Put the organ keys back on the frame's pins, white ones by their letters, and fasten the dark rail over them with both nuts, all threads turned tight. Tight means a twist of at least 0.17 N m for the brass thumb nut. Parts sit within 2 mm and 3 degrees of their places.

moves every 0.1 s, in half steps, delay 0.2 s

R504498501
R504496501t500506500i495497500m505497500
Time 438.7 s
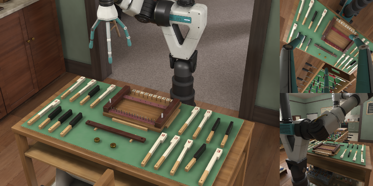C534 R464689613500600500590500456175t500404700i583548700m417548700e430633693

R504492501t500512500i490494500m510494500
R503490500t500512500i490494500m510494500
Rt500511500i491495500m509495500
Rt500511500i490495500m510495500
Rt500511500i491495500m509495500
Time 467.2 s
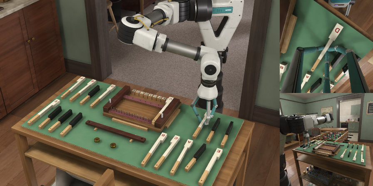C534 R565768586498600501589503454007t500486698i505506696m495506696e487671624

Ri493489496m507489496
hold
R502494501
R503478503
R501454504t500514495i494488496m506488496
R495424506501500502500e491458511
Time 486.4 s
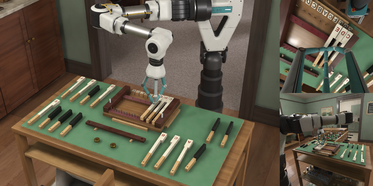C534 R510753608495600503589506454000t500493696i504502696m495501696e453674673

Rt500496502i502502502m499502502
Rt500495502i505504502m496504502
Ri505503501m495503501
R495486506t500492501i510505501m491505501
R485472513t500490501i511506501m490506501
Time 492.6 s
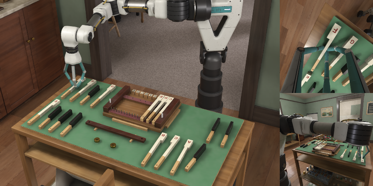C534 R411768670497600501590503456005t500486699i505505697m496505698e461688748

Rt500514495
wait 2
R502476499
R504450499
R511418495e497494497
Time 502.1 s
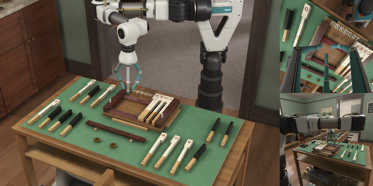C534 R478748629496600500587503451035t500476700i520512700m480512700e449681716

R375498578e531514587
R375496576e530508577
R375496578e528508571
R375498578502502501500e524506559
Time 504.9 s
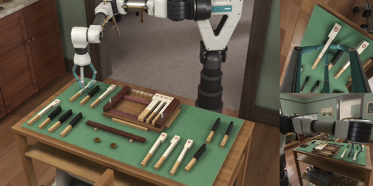C534 R424766661498600502587503451031t500477699i519511700m481511700e460687746

Ri497498499m504498499
Rt500508498i490494497m510494497
Rt500504500i498499500m502499500
Rt500499501i502501501m502498501
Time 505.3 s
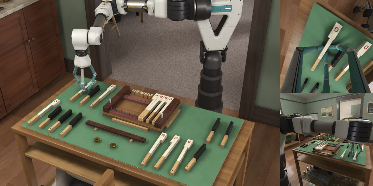C534 R424768661498600502587503451020t500482699i514508699m486508699e460687746

Rt500504499i497497499m503497499
Rt500510496i489493495m511493495
Rt500515494i483489492m516489492
Ri487490494
Rt500515495i490490496m511489495
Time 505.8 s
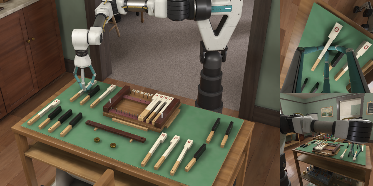C534 R424768661498600502587503451010t500485699i508506698m493506698e460687746

Rm510489495
hold
hold
R502474501i491489495m510488494e498506499
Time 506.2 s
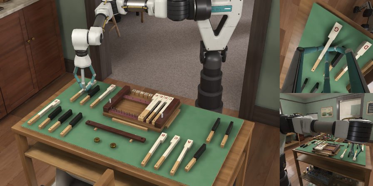C534 R424768661498600501587503451007t500485698i505505697m496506697e460687746

R504450499501500502500e500504500
R511416495e498500499
R522394489i491488495m509487495
R546392473
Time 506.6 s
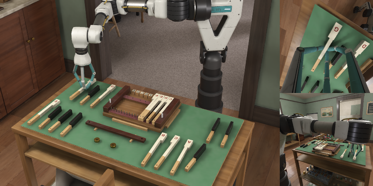C534 R424764661497600501587503451007t500485698i505505697m496505697e460687747

R574406456e484490467
R601436440e479496460
R618464428i492488495m508487495e476496449
R627484423e473494439
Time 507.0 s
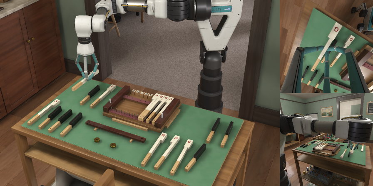C534 R431749657497600501587504451006t500485699i505505697m495505697e459685745

R629494423502500501500e470494428
R631498422i493488496
R631498422
R633498422
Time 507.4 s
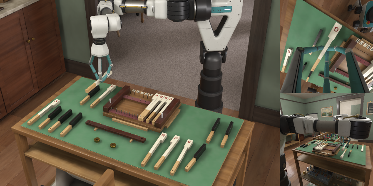C534 R450746645496600502587505451006t500484699i505504697m495504697e455685737

R633498422500498500500m507487495
R633498422
R631498422
R632498424i495488496m506487496
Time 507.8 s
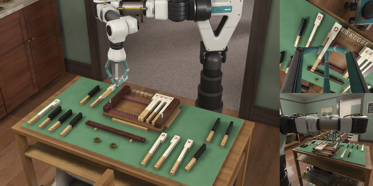C534 R470746633495600503587506451006t500484699i505504697m495504697e450682721

R628498425
R619500432
R603506441500500500500
R575520458
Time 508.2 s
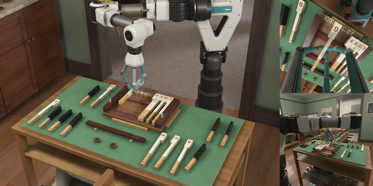C534 R490746620495600503587506451006t500484699i505504697m495504698e448679701

R549530475
R524530489
R510520497
R504508501i496488496m505487495
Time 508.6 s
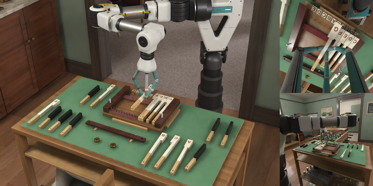C534 R501750614495600503587506451006t500484699i505504697m495504698e450678685

hold
R503500503
hold
hold
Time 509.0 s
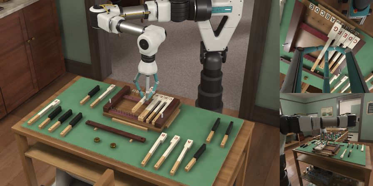C534 R502752613495600503587506451006t500484699i505503697m495504697e450678684

hold
hold
hold
hold
R501498504
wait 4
R502500501
R503506503501498498500
R503510503
R503512503
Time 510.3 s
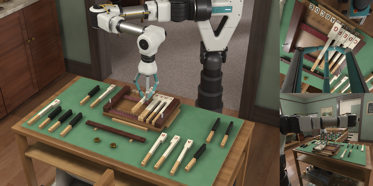C534 R501752613495600503587506451006t500484699i505503697m495504697e450679684

R502514501t500518494i497488497m504488496
R502514501
R502514501
R502512501
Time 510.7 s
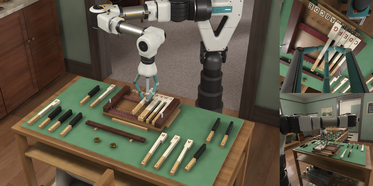C534 R502754614496600504588505452006t500484699i505503697m495504697e450679684

R502512501
R502512501
R502514501
R502512501
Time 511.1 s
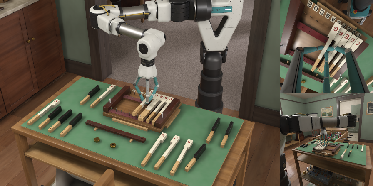C534 R502757614496600504588505452006t500484699i506504697m495504697e450679684

R503510503
hold
hold
hold
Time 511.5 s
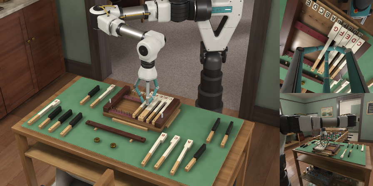C534 R502759613496600504588505452006t500484699i505504697m495504697e450680684

hold
Rt500512496i497493498m503492498
R502496501t500503499i499498499m501498499
R502494501t500499500i501500500m499500500
Rt500499500i502501500m499501500
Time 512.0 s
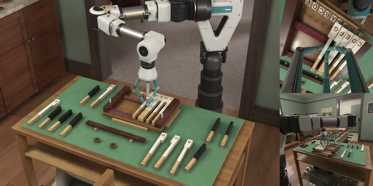C534 R502760614496600504588505452007t500484699i505504697m495504697e450680684

R501492502t500499500i502501500m498501500
R501490502t500498500i503501500m497501500
R501484502t500496500i507503501m492503501
R502478501i508504501m491504501
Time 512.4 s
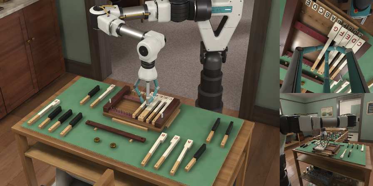C534 R502759614496600504588505452011t500481699i507505698m494505698e450680684

R502476501t500499500i507504501
R502476501t500502500i504502501m496502501
R502482501
R503486503
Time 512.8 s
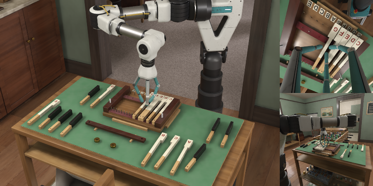C534 R502757614496600504588505452026t500477699i515509699m485509699e450679684

Rm499500500
hold
R502496501
hold
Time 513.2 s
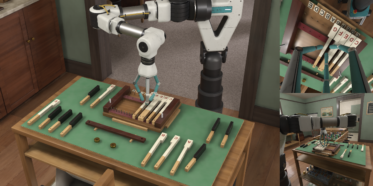C534 R502755614496600504588505452027t500479699i517510699m483510699e450679684

hold
R505478494t500497500i504502500m497502500
R511460482
R525454453e510486449
R539462421500498500500e520482416
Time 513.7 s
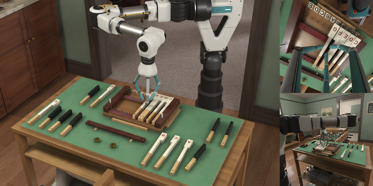C534 R502754613496600504588505452032t500478699i519511699m481511699e450679684

R551476392e533482388
R558488376e542480376
R563494370498498499500
R563494366
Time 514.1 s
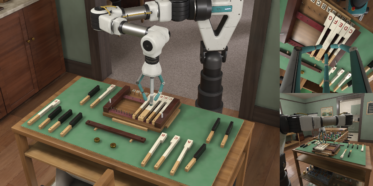C534 R507748601496600504588505453035t500477699i521512699m479512699e453677673

R563494366496498499500
R563496366
R563498366498496501500
R563498366e588496391
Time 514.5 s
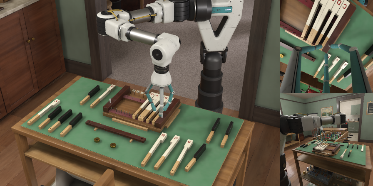C534 R517748580497600503588504453035t500477699i521512699m479512699e462674653

R565496365496496499500e592494399
R564498367
R564502367
R559510373496498501500
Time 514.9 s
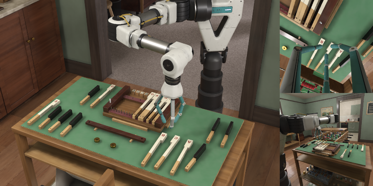C534 R526748558497600503589504455035t500477699i521512699m479512699e475673635

R551530394
R540548419496498501500
R525560453
R513560475e530528482
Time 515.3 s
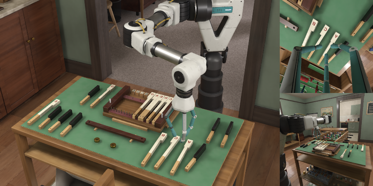C534 R535751539497600503590504456035t500477699i521512699m479512699e492674620

R504544493
R502526499
hold
hold
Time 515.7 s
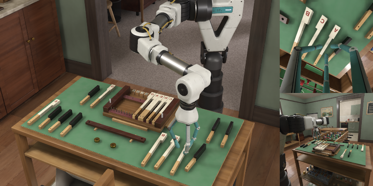C534 R537760534497600502590504456035t500477699i521512699m479512699e499679616

R502500501
hold
hold
hold
hold
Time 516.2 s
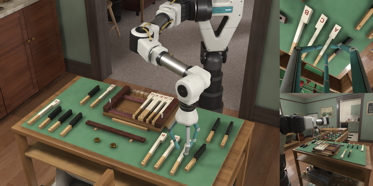C534 R537761534497600501590503456035t500477699i521512699m479512699e499679616

R503516503
R503534503t500501500i498499500m501499500
R504542505t500504499i495497499m506497499
R501538504t500502500i499499500m502499500
R501524504t500504500i496498500m504498500
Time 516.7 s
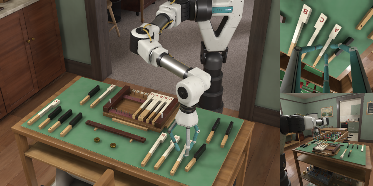C534 R537764534497600501590503456033t500477699i520511699m480511699e499680616

R501512502t500503501
Rt500504500m503498500
Rt500504499i495497499m505497499
Rt500501500i499500500m501500500
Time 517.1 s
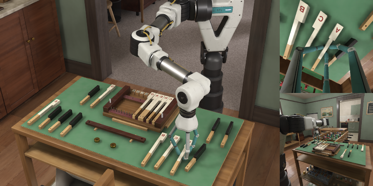C534 R537768534497600501590503456023t500482699i516509699m485509699e499683616

R503498503t500504501i497498501m503498501
Rt500499501m503498501
Ri496498500m504497500
Rt500506498i496497498m505497498
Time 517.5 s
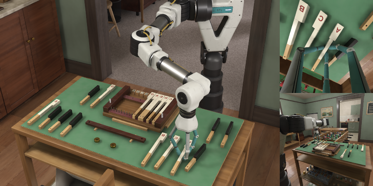C534 R537768534497600501590503456018t500484700i513508700m487508700e499683616

Rt500513496i489494495m511493495
Rt500518494i484490492m516490492
Ri486489493m514489493
Rm512490494
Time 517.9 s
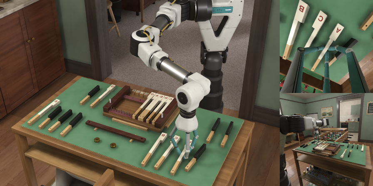C534 R537768534497600501590503456009t500486699i506507698m494507698e499683616

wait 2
R501474502
R499448504
R497412511e487460506
R491392524e476450511
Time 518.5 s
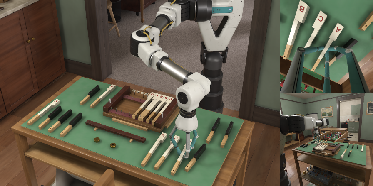C534 R537767534497600501590503456007t500486699i505506697m496506697e499683616

R478390551e447448533
R464406580502502499500e422458553
R449436608502502501500e403472572
R440464625
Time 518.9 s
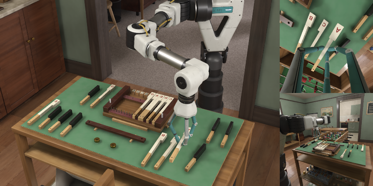C534 R535752538497600501590503456007t500486699i505506697m496506697e495676619

R437484634502502501500
R434494639
R434496639502502501500
R434496639
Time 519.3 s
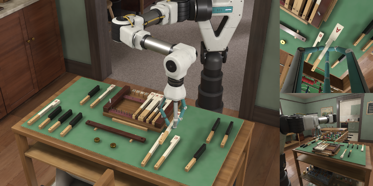C534 R526747557496600501589504455007t500486699i505506697m496506697e479673631

R434498639502502501500e419506617
R434498639e425506623
R434498639502502501500e432508627
R434498639e437512636
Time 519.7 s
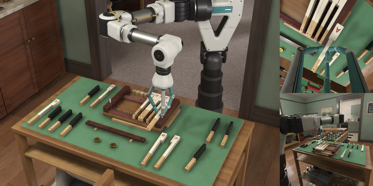C534 R515746578496600501589504455007t500486699i505506697m496506697e464674648

R436498639502502501500
R437498636
R442500626502502501500
R450506609
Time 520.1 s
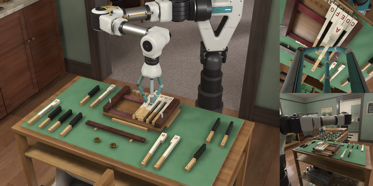C534 R504747599495600501589505454007t500486699i505506697m496506697e454675669

R464518580
R478530551
R491530526
R497522511
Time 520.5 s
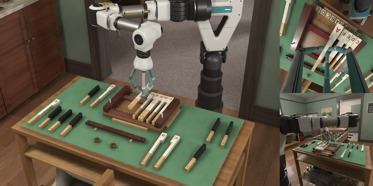C534 R496748615495600502588505453007t500486699i505506697m496506697e449678689

hold
hold
hold
hold
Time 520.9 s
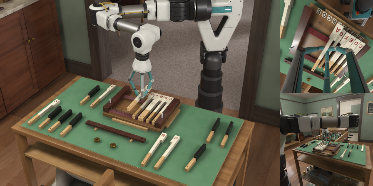C534 R495752617495600503588506453007t500486699i505506697m496506697e449679692

R502498501
R502502501
R502508501501502502500
R502512501
R502512501
R502512501501500502500
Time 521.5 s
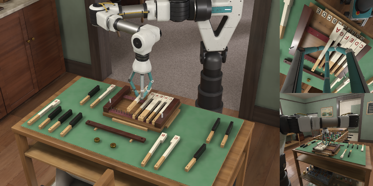C534 R495753617494600503588506453007t500486699i505506697m496506697e449679692

R502512501
R502514501
R502514501
R503514503i489490494m511489494
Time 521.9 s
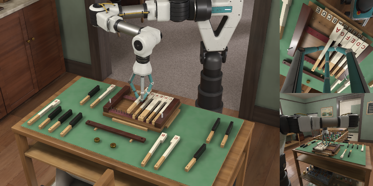C534 R495755617494600503588507453007t500486699i505506697m496506697e449679691

R501512504
R501512502
R501512502
R502512501
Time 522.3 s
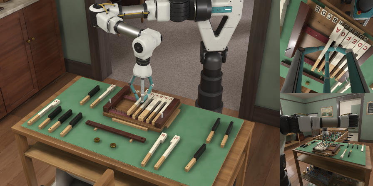C534 R495758617494600503588507453007t500486699i505506697m496506697e449679691

R502510501
hold
hold
hold
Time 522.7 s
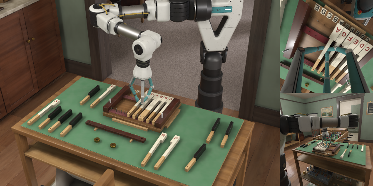C534 R495760617494600503588507453007t500486699i505506697m496506697e449680690

hold
Rt500509497i494495497m506494497
R503496503t500501500i499499500m501499500
R503494503t500499500i501500500m499500500
Rt500498500i501501500m499501500
R502492501t500498500i502501500m498501500
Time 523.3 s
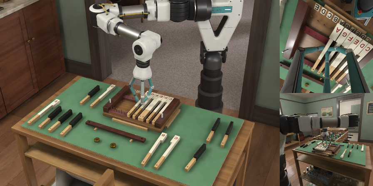C534 R495760617494600503588507453008t500485699i505507697m495507697e449680690

R502490501t500498500i503501500m498501500
R502484501t500496500i508503501m491503501
R502478501t500497500i510503502m489503501
R502476501i507502502m492502501
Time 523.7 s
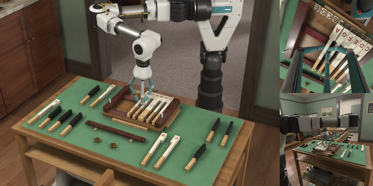C534 R495759617494600503588507453013t500483700i507508697m493508698e449680691

R502476501i504500501
R501482502
R501486502
hold
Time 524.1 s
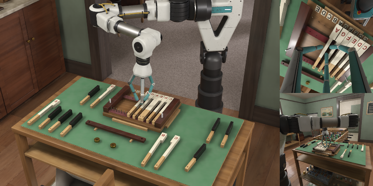C534 R495757617494600503588507453027t500480700i516510699m483511699e449679691

hold
Rm499500501
hold
hold
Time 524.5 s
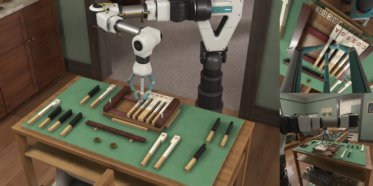C534 R495755617494600503588507453028t500480700i517510699m482511699e449679691

R505478496t500496500i503502500m497501500
R508460485
R513454454
R518460421499500498500
R525474390499498498500
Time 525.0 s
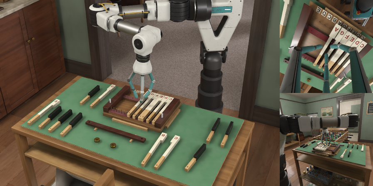C534 R495752616494600503588507453034t500476700i520512699m480512700e449679690

R530486372e528484385
R532494365498498499500e537482380
R533496360498498499500
R530496359
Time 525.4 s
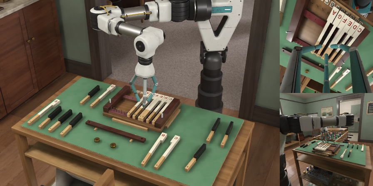C534 R499749599495600504588506453035t500476700i520512699m479512700e452677676

R532496358498498499500
R533496360498498499500
R533498360e568496394
R531502363496498499500e575492396
